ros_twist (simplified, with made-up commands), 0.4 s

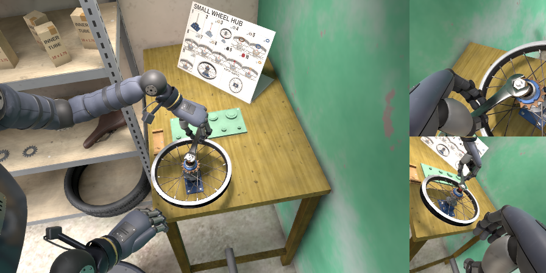R 344 32 192, 18 19 -97, 69 68 26, 40, tips 15 20 124, 21 75 125, 4 74 126, -12 75 122, -27 77 109. L 509 331 141, 4 2 -100, -89 45 -3, 12, tips 14 -33 124, 24 -61 126, 7 -60 126, -10 -43 56, -22 -42 51. Base. Camera 475 -289 897, 6 63 -77, 98 -17 -6

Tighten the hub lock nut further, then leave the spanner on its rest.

right_twist: {linear: {x: 0.000, y: 0.000, z: 0.000}, angular: {x: 0.00, y: 0.00, z: 0.00}}
right_gripper: {position: 0.040}
right_thumb: {thumb_x: 0.000, thumb_y: 0.000, thumb_z: 0.000}
right_index: {index_x: 0.000, index_y: 0.000, index_z: 0.000}
right_middle: {middle_x: 0.000, middle_y: 0.000, middle_z: 0.000}
right_ring: {ring_x: 0.000, ring_y: 0.000, ring_z: 0.000}
right_little: {little_x: 0.000, little_y: 0.000, little_z: 0.000}
left_twist: {linear: {x: 0.011, y: 0.012, z: -0.001}, angular: {x: 0.00, y: 0.00, z: 0.00}}
left_gripper: {position: 0.000}
left_thumb: {thumb_x: 0.000, thumb_y: 0.000, thumb_z: 0.000}
left_index: {index_x: 0.000, index_y: 0.000, index_z: 0.000}
left_middle: {middle_x: 0.000, middle_y: 0.000, middle_z: 0.000}
left_ring: {ring_x: 0.000, ring_y: 0.000, ring_z: 0.000}
left_little: {little_x: 0.000, little_y: 0.000, little_z: 0.000}
cmd_vel: {linear: {x: 0.000, y: 0.000}, angular: {z: 0.000}}
